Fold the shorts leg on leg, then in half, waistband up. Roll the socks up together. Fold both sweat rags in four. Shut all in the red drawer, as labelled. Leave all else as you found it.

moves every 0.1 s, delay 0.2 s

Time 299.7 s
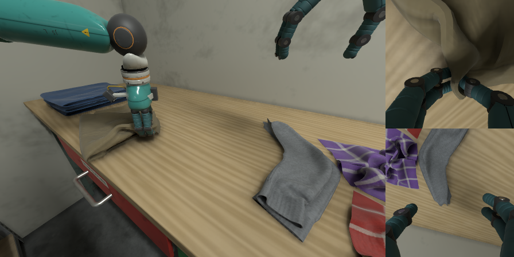C530 R559497328503598517402500518099t500441645i512558647m488557647e579465251 L468550341499599511492489599001t500519644i512499646m488501644e397481316 E535530

L500490508503493501500
L500492511504490501500
L499494514505489501500
L499495515505489501500
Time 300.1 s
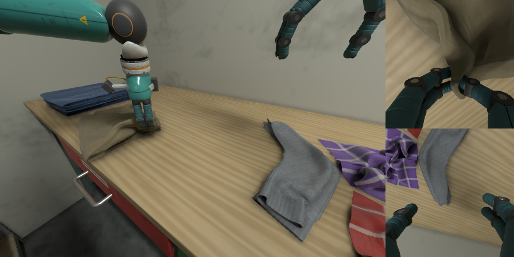C530 R559497328503598517402500518099t500441645i512558647m488557647e579465251 L468545344497599515483484597001t500519644i512500646m488501644e398479317 E535530

L497497514505489502500
L496498514505489502500
L495500513505488502500
L495502513505488502500
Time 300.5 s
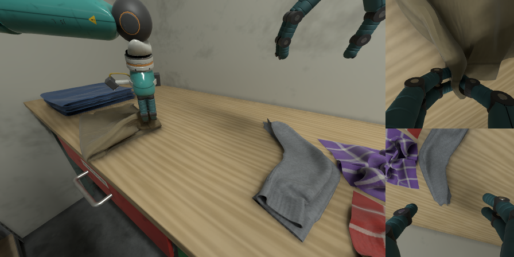C530 R559497328503598517402500518099t500441645i512558647m488557647e579465251 L467543350492597522467477592001t500519644i512500645m488501644e400479318 E535530

L494504512505488503500
L493505512504488503500
L493505510503490502500
L495504507503493501500
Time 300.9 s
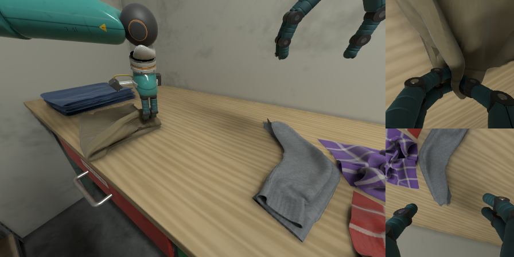C530 R559497328503598517402500518099t500441645i512558647m488557647e579465251 L465544356484595526452469582001t500519644i512500645m488502644e402481319 E535530

L497503503
hold
hold
hold
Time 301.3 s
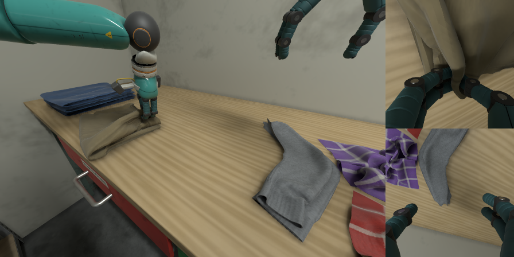C530 R559497328503598517402500518099t500441645i512558647m488557647e579465251 L463546358481594528446466577001t500519644i512500645m488502644e404482319 E535530

hold
L503499498
L506497496500501500500
L510496495501503501500
L512497493502504501500
L513498492502504501500
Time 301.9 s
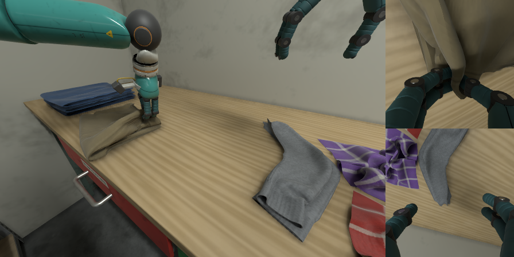C530 R559497328503598517402500518099t500441645i512558647m488557647e579465251 L464545357481594528447466578001t500519644i512500645m488502644e404483319 E535530

L513499491501503501500
L513500492501503501500
L512502492502503501500
L512504491502503501500
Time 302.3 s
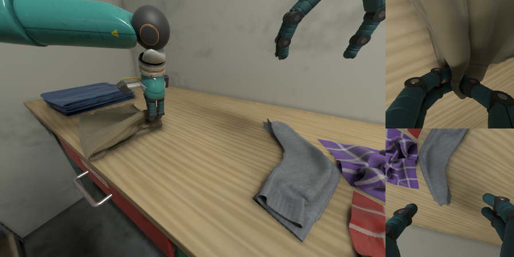C530 R559497328503598517402500518099t500441645i512558647m488557647e579465251 L470544354481593532452463580001t500519644i512500645m488502644e408484321 E535530

L512505491502503501500i500521487
L512507492502502501500
L511508493502502501500
L509508493501502501500
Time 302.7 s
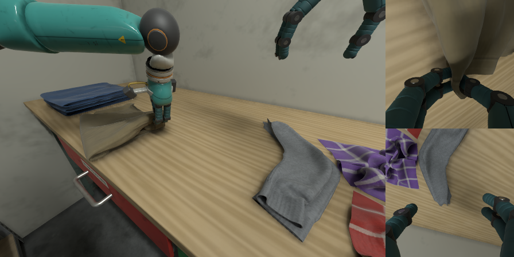C530 R559497328503598517402500518099t500441645i512558647m488557647e579465251 L475546350481592535456460580001t500519644i512500645m488502644e412487322 E535530

L506506495501502501500
L503503497
L501501499
hold
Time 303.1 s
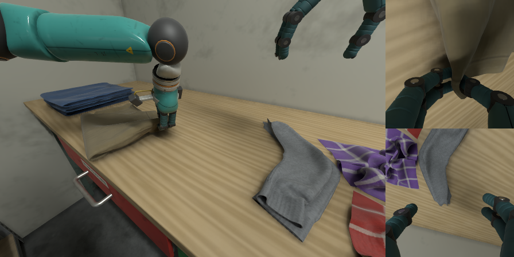C530 R559497328503598517402500518099t500441645i512558647m488557647e579465251 L479549348481591537459458581001t500519644i512500645m488502644e415490322 E535530

hold
L500499501496500497500m500518489
L500499502492500495500t500481492i500509494m500507495
L500499501494500497500t500499499i500487500m500485501
L500500500t500511501i500473501m500476502
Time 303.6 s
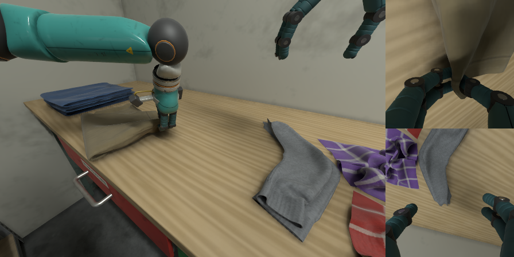C530 R559497328503598517402500518099t500441645i512558647m488557647e579465251 L479549347482592535458460582001t500519644i512500645m488502644e415490322 E535530

Lt500515502i500470501m500469502
Lt500515503i500475501m500475502
Lt500507501i500489500m500487501
Lt500501500i500498500m500496500
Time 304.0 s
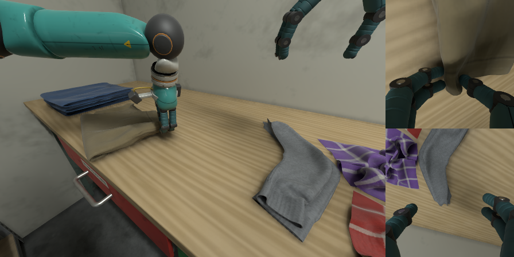C530 R559497328503598517402500518099t500441645i512558647m488557647e579465251 L479549348485594530457466584028t500526644i512479646m488482646e414489322 E535530

hold
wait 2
L503500495498500499500t500509500i500491500m500491500
L507500489496501498500t500517500i500483500m500483500
L511499485494502497500t500516500
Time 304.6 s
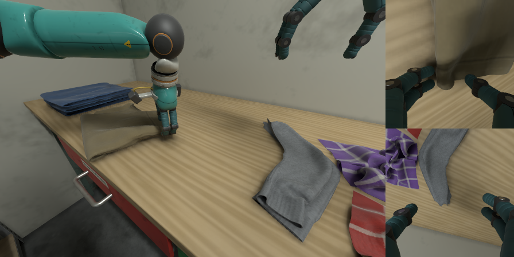C530 R559497328503598517402500518099t500441645i512558647m488557647e579465251 L479549348484594531457466584045t500532645i512469646m488469646e414489322 E535530

L513497482493502497500i500490500
L512496484492501497500
L509495487492502497500
L505491490491505498500
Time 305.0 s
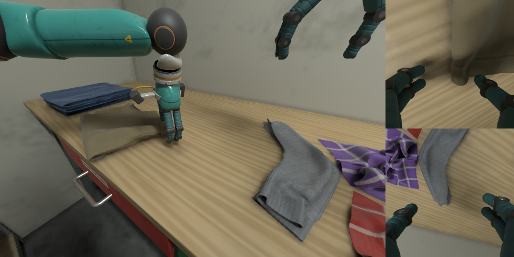C530 R559497328503598517402500518099t500441645i512558647m488557647e579465251 L483548341489597523458474587077t500548645i512454646m488454647e415490322 E535530

L501487493489508499500
L500481496488509500500
L500477496488510502500e504484505
L499476497491512504500e507479507
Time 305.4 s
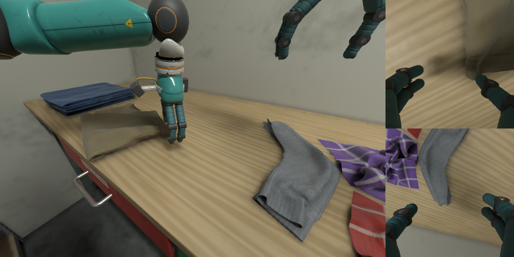C530 R559497328503598517402500518099t500441645i512558647m488557647e579465251 L486544336493599510464488592079t500549645i512452647m488453646e416489322 E535530

L497476499495513506500e507476508
L495478500498513507500e507475507
L493476502500514507500e506473506
L491475504501515507500e504472504
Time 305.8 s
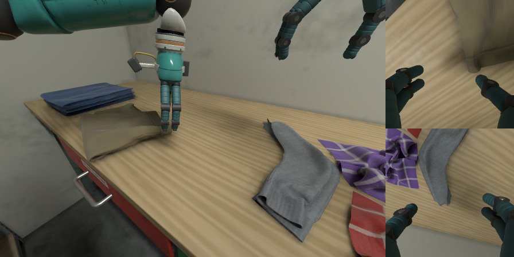C530 R559497328503598517402500518099t500441645i512558647m488557647e579465251 L485534335488599499481499598079t500549645i512452647m488453646e418481325 E535530

L488477505501514508500e502473502
L486475507501514508500e500469500
L484475509500515508500e497468499
L482475511500515508500e495468497
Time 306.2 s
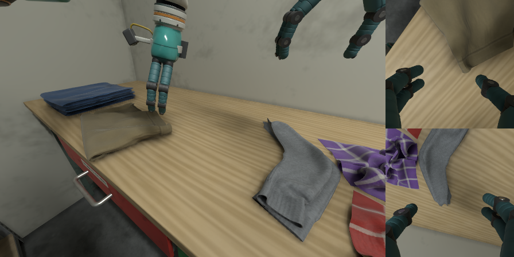C530 R559497328503598517402500518099t500441645i512558647m488557647e579464251 L481524337477597503502497600079t500549645i512452647m488453646e420469327 E535530

L480474512500514507500e492469495
L478471514501514507500e490469493
L477474514501514508500e490473492
L481478512500511506500e491478492
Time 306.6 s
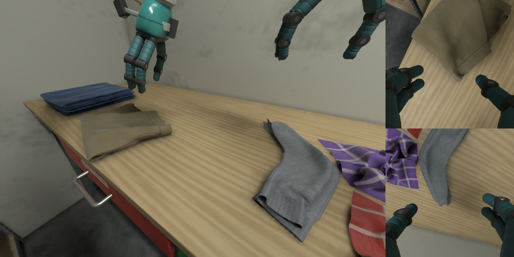C530 R559497328503598517402500518099t500441645i512558647m488557647e579465251 L473512341468594510525498597079t500549645i512452647m488453646e417455325 E535530

L486484510500508504500e492486494
L492493506
hold
hold
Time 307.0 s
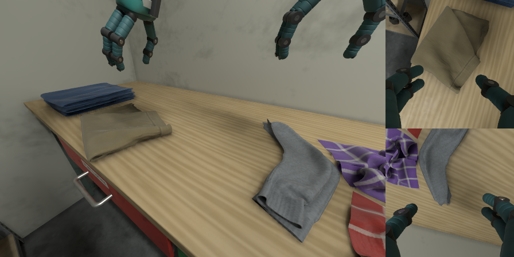C530 R559497328503598517402500518099t500441645i512558647m488557647e579465251 L464503347462591517541500591079t500549645i512452647m488453646e413446322 E535530

L500500499
E498500
E482502
E453504
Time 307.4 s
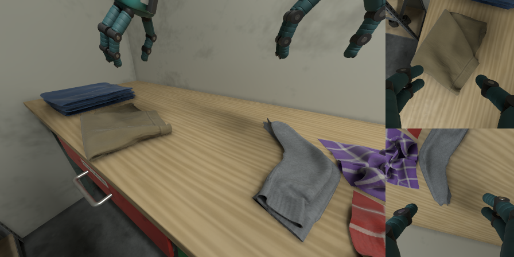C530 R559497328503598517402500518099t500441645i512558647m488557647e579465251 L464502347462591517542500591079t500549645i512452647m488453646e413445322 E535530

E420507
E397509
E392509
E408508
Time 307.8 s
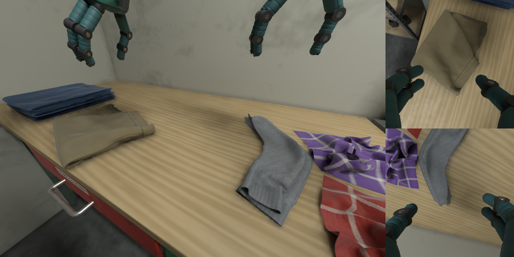C530 R544497329501598517400500507099t500441645i512558647m488557647e572465254 L446503337460591513532500595079t500549645i512452647m488453646e398446307 E526531

E440505
hold
hold
hold
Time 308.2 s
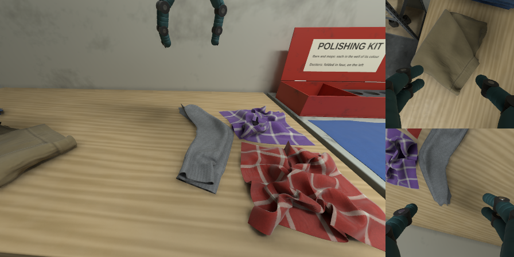C533 R499498344494598516406500465099t500441645i512558647m488557647e556466289 L407503312459591495489500599079t500549645i512452647m488453646e377446264 E502533

hold
hold
hold
R501505495500497500500t500505500i500497500m500497500
R503511489499493499500t500514500i500489500m500488500
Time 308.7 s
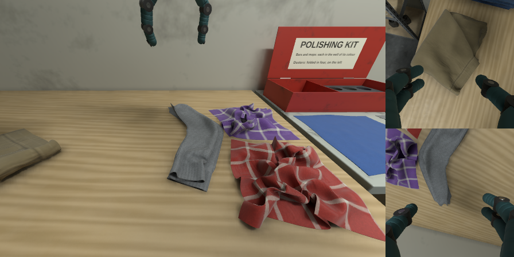C533 R492498344493598516409500458099t500441645i512558647m488557647e552466293 L402503305459591492482500598079t500549645i512452647m488453646e375446256 E500533

R505518483498488498500t500513500i500488500
R505522479498485498500i500488500m500488500
R505524478498484498500i500488500m500488500e519511499
R505524478498484497500t500502500i500488500m500488500e518506499
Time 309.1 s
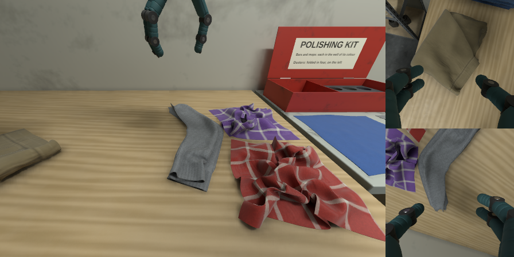C533 R493504338493599514415501447077t500453645i512548647m488547647e555470293 L402503305459591492482500598079t500549645i512452647m488453646e375446256 E500533

R506523480498484497500t500504500i500488500m500488500e514509498
R505523481497483498500t500507500i500488500m500488500
R504521482497483498500t500510500i500494500m500495500
R504522483498484498500t500512500i500495500m500495500
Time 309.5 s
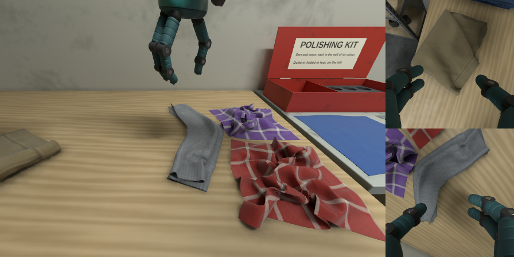C533 R495514329494599509431503428060t500456645i512534647m488534647e563475292 L402503305459591492482500598079t500549645i512452647m488453646e375446256 E500533

R504521485498484498500t500512500i500496500m500496500
R504521486498484497500t500503499i500495499m500495499
R503520488498484497500t500512497i500487497m500487497
R503520489498484498500t500503499i500498499m500498499
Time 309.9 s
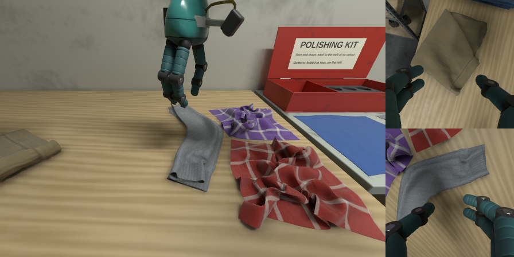C533 R497523322496600505451502413041t500470646i512528647m488528647e567480291 L402503305459591492482500598079t500549645i512452647m488453646e375446256 E500533

R502519491498484498500t500512497i500493498m500493498
R502519493498485498500t500498502i500505502m500505502
R502519494498489498500
R502518495499493499500
